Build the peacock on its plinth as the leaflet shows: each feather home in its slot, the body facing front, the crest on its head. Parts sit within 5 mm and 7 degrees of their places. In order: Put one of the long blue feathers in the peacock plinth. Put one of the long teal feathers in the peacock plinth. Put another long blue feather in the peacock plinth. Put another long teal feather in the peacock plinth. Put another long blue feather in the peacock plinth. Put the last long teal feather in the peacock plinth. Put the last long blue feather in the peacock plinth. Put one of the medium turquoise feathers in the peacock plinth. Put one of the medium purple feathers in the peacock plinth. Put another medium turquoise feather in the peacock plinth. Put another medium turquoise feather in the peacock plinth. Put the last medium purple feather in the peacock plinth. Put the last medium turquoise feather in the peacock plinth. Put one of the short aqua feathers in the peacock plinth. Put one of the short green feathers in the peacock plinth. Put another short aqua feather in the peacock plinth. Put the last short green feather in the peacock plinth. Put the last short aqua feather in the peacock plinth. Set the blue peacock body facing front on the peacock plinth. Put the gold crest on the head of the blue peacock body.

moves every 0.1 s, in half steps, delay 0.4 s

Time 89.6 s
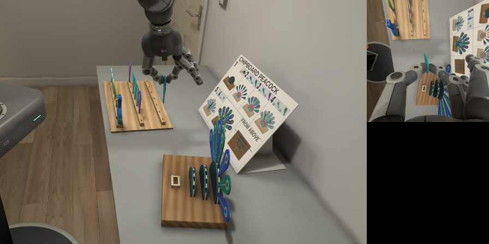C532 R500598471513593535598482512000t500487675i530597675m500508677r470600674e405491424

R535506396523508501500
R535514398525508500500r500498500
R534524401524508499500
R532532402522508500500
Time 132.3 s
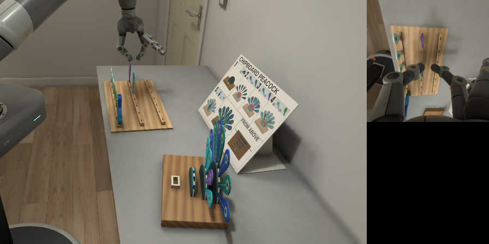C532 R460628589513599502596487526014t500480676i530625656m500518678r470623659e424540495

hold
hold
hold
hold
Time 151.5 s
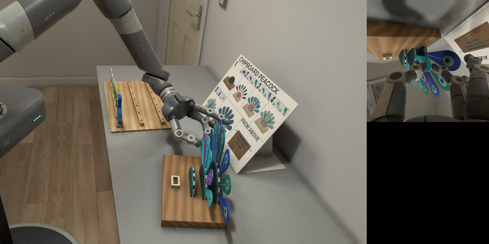C532 R531643462559541430581472552010t500484675i530600674m500518679r470606671e440535480

R471462531513502507500r500506495e484458470
R479470520507502505500e489472479
R489484510
Ri500501499
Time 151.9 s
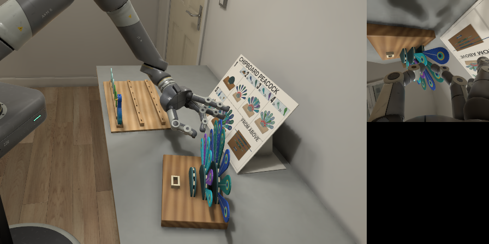C532 R526637470558547433582471550013t500481676i530622660m500517678r470620661e435527477

R500500500500500500500
hold
hold
Rt500490504i500497503m500510504r500495504
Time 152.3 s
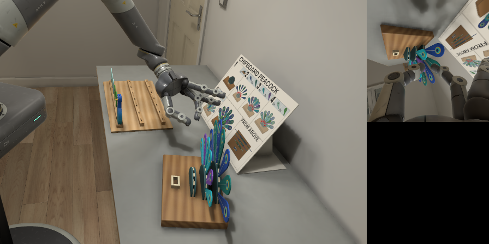C532 R522632475556552436583471548013t500481676i530624658m500517678r470625657e433523474

Rt500470507i500489509m500532507r500486511
Rt500441504i500477515m500550506r500478515
Rt500439498i500472516m500552500r500474516
Rt500450493m500539495r500478512
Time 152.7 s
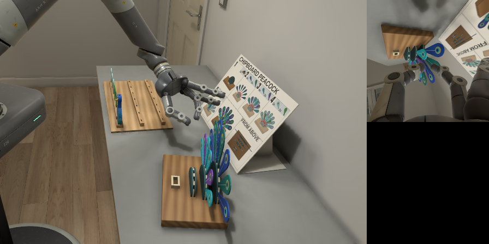C532 R522632475556552436583471548015t500480677i530623659m500519679r470624658e433523474

Rt500472493m500528493
Rt500486495i500497500
hold
R496498502t500502499i500495500m500499499r500495500
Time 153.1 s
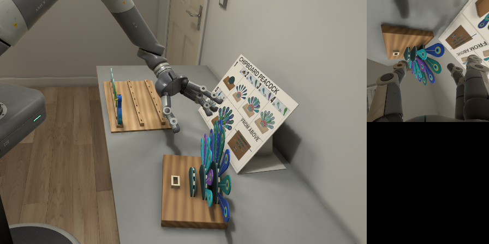C532 R522632475556552436583471548130t500421681i530594678m500574683r470597675e433523474

R489488513t500511499i500488500m500490499r500487500
R477478526504500503500i500488500m500489499
R459468546509500504500t500510499i500489499m500490499r500490499
R444464561513500507500t500508499i500489499m500489499r500490499
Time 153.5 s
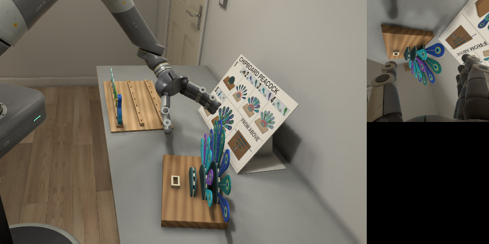C532 R522632475556552436583471548152t500409676i530589678m500589679r470590679e433523474

R433468571516500510500t500507500i500488500m500488500r500489500
R430474577519500510500t500506500i500487500m500488500r500488500
R430480577520502512500t500507500i500487500m500487500r500488500
R428486578524502515500t500507500i500487500m500487500r500488500
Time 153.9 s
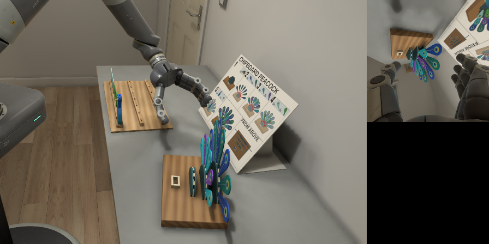C532 R514625484554558439583471547129t500422676i530574678m500574678r470575678e428518473

R429492580526500516500t500508499i500487500m500487500r500488500
R428496578526500516500t500509499i500487500m500487500r500488500
R428500578526502516500t500510500i500488500m500488500r500488500
R429504580529502516500t500511500i500488500m500488500r500488500
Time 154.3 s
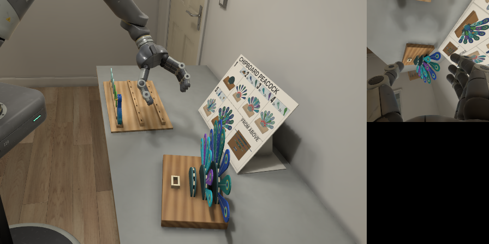C532 R497621502548571449586471542106t500429676i530558678m500559678r470560678e421512470

R429508580529500516500t500511500i500488500m500488500r500488500
R430512577529500516500t500511500i500488500m500488500r500488500
R430516577528500515500t500511500i500488500m500488500r500488500
R430518577526500516500t500512500i500488500m500488500r500488500
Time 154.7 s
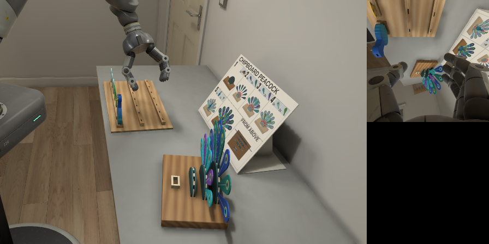C532 R481621520540585465589473536082t500439676i530544678m500544678r470546678e419510469

R428522578526500516500t500512500i500488500m500488500r500488500
R430526577525500514500t500512500i500488500m500488500r500488500
R434532576523500513500t500512500i500495500m500495500r500489500
R434536573520500512500t500512500i500495500m500495500r500495500
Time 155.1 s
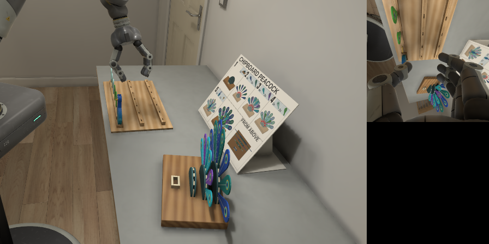C532 R465625538530594483592477531055t500452676i530530678m500530678r470532678e418510469

R445538563516500510500t500512500m500497500r500495500
R455538548513500507500t500512500
R472534533509500504500t500512500m500498500r500498500
R486528516t500502499i500498499m500497499r500498499
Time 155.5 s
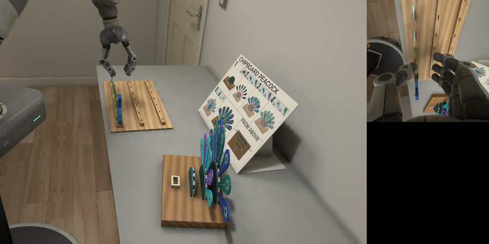C532 R450631555521598498594480527033t500465676i530520678m500521678r470520678e419513473

R495516507t500503500i500499500m500499500r500500499
Rt500502500r500499500
Rt500506499i500498500m500498500r500498500
Rt500501500i500501500m500500501r500501501
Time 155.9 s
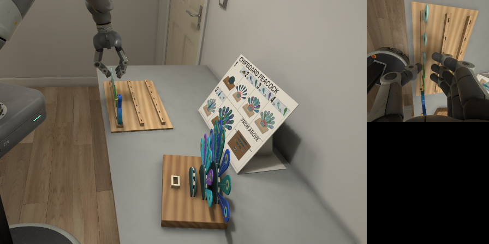C532 R443639563518598504595482526017t500477676i530518678m500518678r470518678e419517478

R500502500t500504499i500499500m500498500r500499500
R501514497t500501500i500501500m500501500r500501500e510506502
R501526497502500499500m500501500r500501500
R502532499
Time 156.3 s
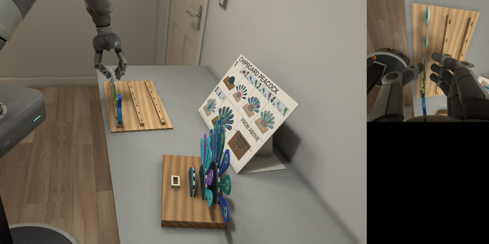C532 R443639563517598504595482526013t500479675i530516678m500516678r470516678e419517478

R499530498t500503500i500496500m500496500r500496500
R499518498m500495500
R500508500t500504500i500496500m500495500r500495500
Rt500504501i500496500m500495500r500495500
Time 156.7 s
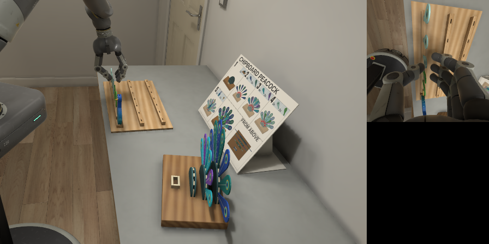C532 R443643563518598505595482526013t500480675i530517678m500517678r470517678e420518479

R500502500i500496500m500495500r500495500
Rt500504500i500496500m500495500r500495500
R499496498t500505500i500495500r500496500
R500482500t500503499i500500499m500498499r500500499
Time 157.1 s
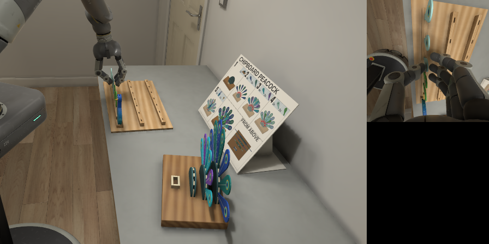C532 R443647563518598505595482526005t500484675i530513678m500512678r470512678e421520481

R502470499t500505497i500499499m500496498r500499499
R510464493t500508496i500498499m500494497r500498499
R520464483502500499500t500508496i500498499r500497499
R539470459504502500500t500508497i500497499m500493497r500497499
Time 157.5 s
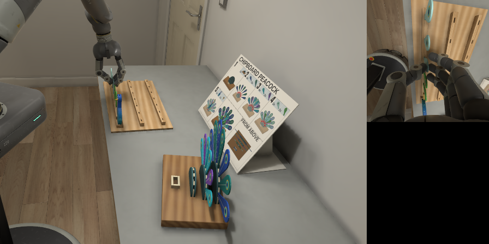C532 R443646563518598505595481526000t500487676i530508678m500510679r470508678e421519480

R555478437507502501500
R559484419512504501500m500492497
R556488414513504500500
R552490409513504500500r500499500
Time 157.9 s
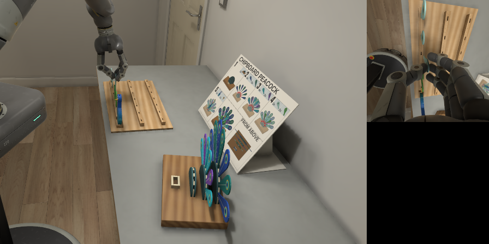C532 R448638559518598507595481525000t500488675i530507676m500510678r470506677e421514474

R550492406513504500500
R546494403513506500500
R545496402514506501500
R544496402516506501500
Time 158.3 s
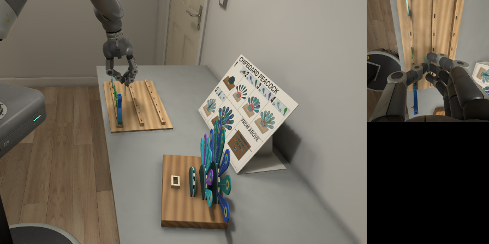C532 R459636543519597515595478521000t500489675i530506676m500510679r470505676e422507461

R541496406518506500500e491480430
R532496420515504499500e490486442
R526498437511504499500e499492451
R524500442510504502500e504496452
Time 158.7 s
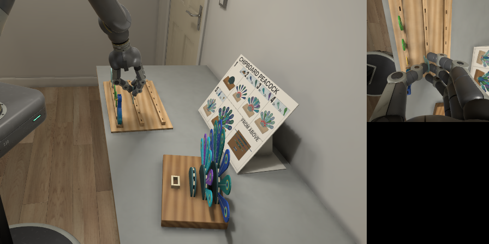C532 R470634519520594527596476514000t500489675i530506676m500510679r470504676e421499440

R523500445510504502500e509500448
R521500446511504499500e510502443
R519500447511502499500e513504439
R518500448510502502500m500491496e514508436
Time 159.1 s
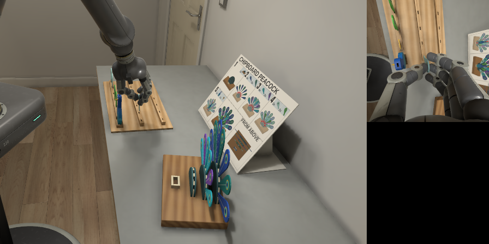C532 R477634504521591535596474508000t500489675i530506676m500510679r470504676e420497428

R520500449512504501500e513512430
R519500447512504501500e513516425
R520500444511502499500e511518422
R520502444512504501500e509522418
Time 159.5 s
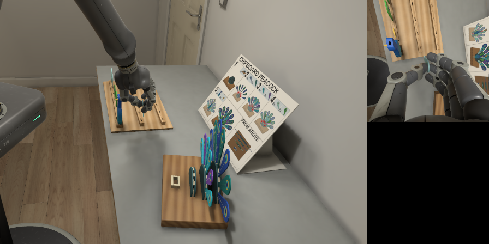C532 R481633492523588542596473504000t500489675i530506676m500510679r470504676e422497415

R523502436513504500500e505528407
R527500427515504499500e497534400
R529500417518506500500e491542392
R533502408520506499500e483552382
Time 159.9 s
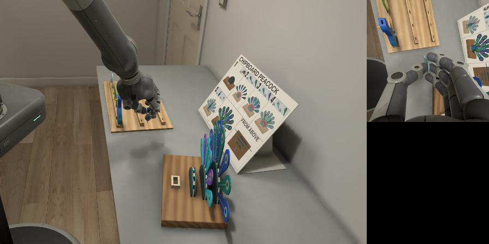C532 R486633480524584549596473499000t500489675i530506676m500510678r470504676e424501398

R535504403520506499500
R536504400521506500500
R536506402519506501500
R536508402518506500500
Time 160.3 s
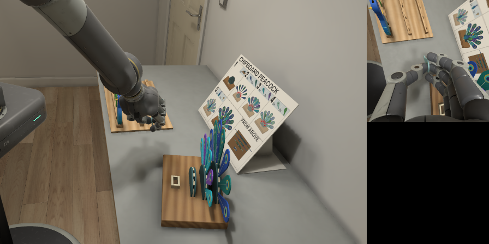C532 R492633462527577558596473491000t500489675i530506676m500510678r470504676e422510375

R536508402518506500500
R538508401515506499500
R538510401515504499500
R540512404515504499500
